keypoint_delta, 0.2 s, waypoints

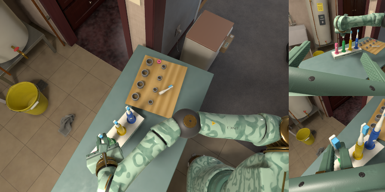R -176 699 104, -31 58 75, 92 0 38, 13. L 22 573 -332, -51 7 86, 84 28 47, 110. Base. Camera 1781, -3 93 36, 100 3 0

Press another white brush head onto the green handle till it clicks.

R497511499516498508493498498 L500500501 B500501500
